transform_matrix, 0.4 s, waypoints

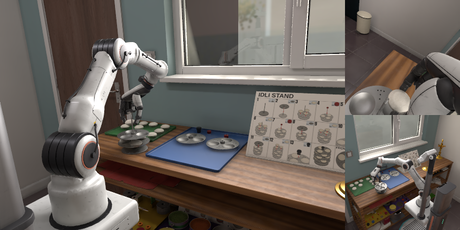R 610 294 958, -21 -2 -98, -10 100 0, 28, tips 21 32 176, 22 101 178, 9 62 94, -14 59 84, -31 58 76. Base. Camera -337 -601 1312, 80 54 -25, 54 -84 -6
matrix: -0.973 -0.099 -0.209 0.610 -0.097 0.995 -0.019 0.294 0.210 0.002 -0.978 0.958; gripper: 0.028; thumb: 0.021 0.032 0.176; index: 0.022 0.101 0.178; middle: 0.009 0.062 0.094; ring: -0.014 0.059 0.084; little: -0.031 0.058 0.076
base: 0.000 0.000 0.000

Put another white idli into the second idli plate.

matrix: -0.973 -0.099 -0.210 0.609 -0.097 0.995 -0.020 0.295 0.211 0.001 -0.977 0.937; gripper: 0.013; thumb: 0.022 0.036 0.176; index: 0.021 0.098 0.178; ring: -0.015 0.060 0.083; little: -0.030 0.058 0.077
